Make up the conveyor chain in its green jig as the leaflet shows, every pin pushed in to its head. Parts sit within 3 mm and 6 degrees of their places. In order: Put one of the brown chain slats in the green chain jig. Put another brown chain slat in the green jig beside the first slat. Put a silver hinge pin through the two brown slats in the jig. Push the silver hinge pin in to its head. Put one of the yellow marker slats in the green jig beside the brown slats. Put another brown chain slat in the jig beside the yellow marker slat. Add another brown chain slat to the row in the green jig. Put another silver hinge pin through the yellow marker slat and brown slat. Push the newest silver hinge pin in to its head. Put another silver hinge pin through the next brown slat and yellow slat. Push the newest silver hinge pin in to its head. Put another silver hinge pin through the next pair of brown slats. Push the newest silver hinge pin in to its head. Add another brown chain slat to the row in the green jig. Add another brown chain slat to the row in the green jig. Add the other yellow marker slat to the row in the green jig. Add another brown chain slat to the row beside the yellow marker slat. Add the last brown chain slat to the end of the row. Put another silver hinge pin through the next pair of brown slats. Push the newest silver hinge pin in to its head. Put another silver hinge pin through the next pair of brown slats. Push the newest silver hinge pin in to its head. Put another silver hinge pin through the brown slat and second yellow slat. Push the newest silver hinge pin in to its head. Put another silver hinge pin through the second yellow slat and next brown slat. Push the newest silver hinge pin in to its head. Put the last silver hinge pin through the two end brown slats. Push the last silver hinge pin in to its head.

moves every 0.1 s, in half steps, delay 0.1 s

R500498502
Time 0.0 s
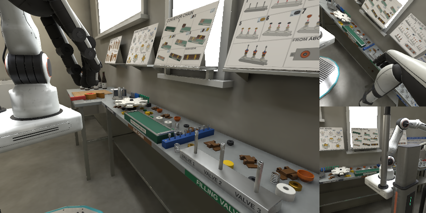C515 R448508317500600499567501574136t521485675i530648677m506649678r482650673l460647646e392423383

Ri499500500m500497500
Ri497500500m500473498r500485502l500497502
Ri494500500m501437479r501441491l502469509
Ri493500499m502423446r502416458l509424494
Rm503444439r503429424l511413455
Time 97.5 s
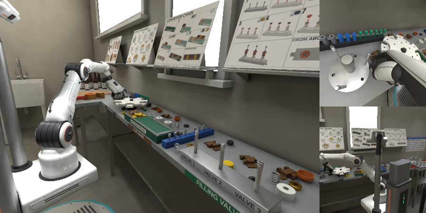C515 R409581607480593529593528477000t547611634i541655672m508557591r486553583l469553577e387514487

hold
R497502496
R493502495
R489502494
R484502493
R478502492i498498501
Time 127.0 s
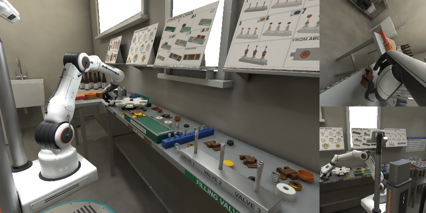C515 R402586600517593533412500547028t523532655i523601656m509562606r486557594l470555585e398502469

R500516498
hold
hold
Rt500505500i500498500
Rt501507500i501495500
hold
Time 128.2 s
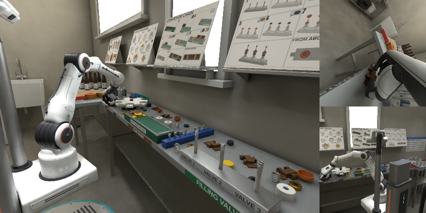C515 R402590600517593533412500547020t524538654i524596655m509562602r486557591l470556582e398502470

Rt501505499i501495499m500500495r500500496
Rt500503500i500497500r500500496l501501497
Rm500500496r500501496l500501497
Rm500500496r500501496l500501497
R500496498t501505498i501495498m500500496r500501496l500501497
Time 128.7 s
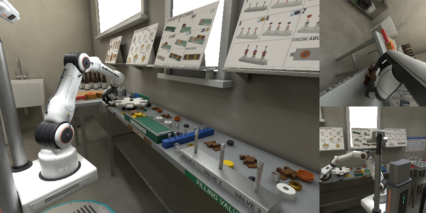C515 R402590600517593533412500547020t524537655i524596656m509562595r486558585l470558577e398502470

R499482496500502500500t501506498i501494498m500501496r499501496l500501497
R499464494500504498500t501505498i501495498m500501497l500501497
R499448484499514496500t500504499i501496499m500501497r499502498
R497442472499526496500t500503499i500497499m500502498
R502438455497538494500m500501499r500502499
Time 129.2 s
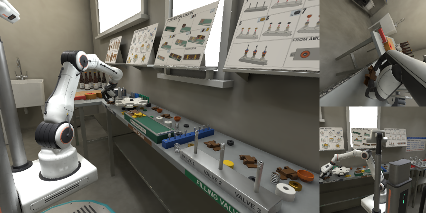C515 R402582598521593531416501554021t524538654i524596656m509563590r486559580l469559573e396500467

R510434441497546492500t500505499i500496499
R524438431497550494500i501495498
R537446424495552495500t500507498i501494498
R552454416493556495500i501493498
R561458408495558495500t500508497i501492497
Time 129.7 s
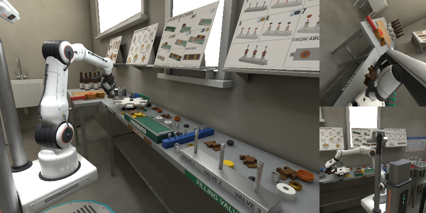C515 R409567580535592515447506585021t524538654i524596656m509564589r486561580l469559572e390491446

R572464402495560495500
R581472396493562495500t501509497i501491497
R587478393493562495500t501509498
R587482395493558497500
R589488395493556497500
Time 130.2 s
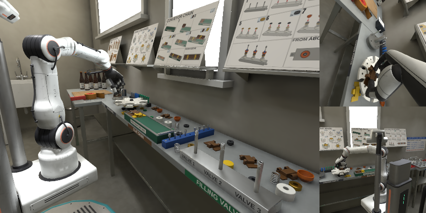C515 R429559552538592492500509600020t524538654i524596656m509564589r486561580l469559572e386488425

R589494395493556497500
R589500395493554497500
R591504392496552499500
R590510390496552499500
R588516389497550496500
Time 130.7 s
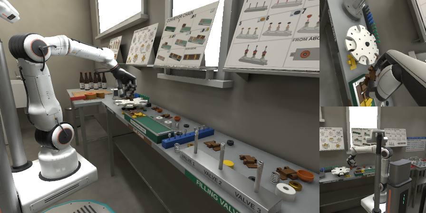C515 R452558523528592474548510587020t524538655i524596656m509564589r486561580l469559572e382489415

R582526392497546496500
R580532392499544496500
R570540400501538496500
R558544413501530494500
R541542432499520494500
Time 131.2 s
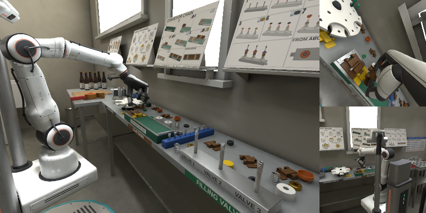C515 R472567495517593467578508562020t524538655i524596656m509564589r486561580l469559572e376490411

R529540448499514496500
R517534469499508496500
R507526484499504496500
R501514494
Rt501506498i501494498
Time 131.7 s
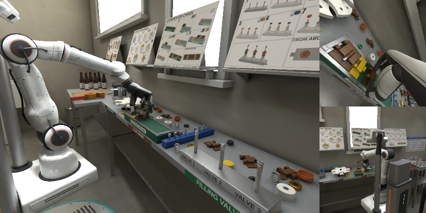C515 R478576485516593466584505554020t524538655i524596656m509564589r486561580l469559572e373490411

R500500498t501504499i501497499
hold
Rm500500501
Rt500504499i500496499l500500501
R500500500
hold
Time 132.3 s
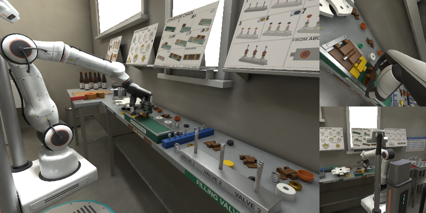C515 R478576485516593466584505554021t524538655i524596656m509564590r486561580l469559573e373490411

hold
R500500500
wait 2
R500506502498500502500
R498512502499502504500
R501512504499502504500
R503506504500500500500
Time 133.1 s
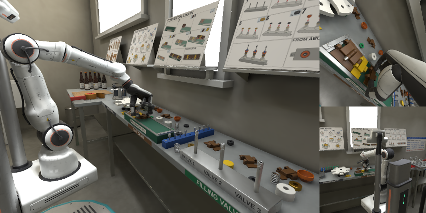C515 R478578486515593465584507554021t524538655i524596656m509564590r486561580l468559573e374490412

R500504502503500495500
R496502501506500491500
R496502501505500493500l501500500
R494500501
R495500505
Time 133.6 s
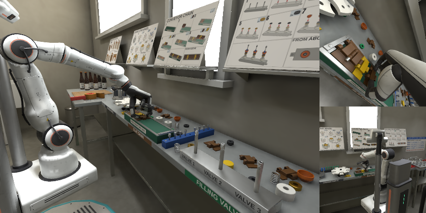C515 R477579487518593468584502554021t524537655i524596656m509564590r486561580l469559573e374490411

R494500509
R494500509
R494500509t500505498
R495500509
R495500507
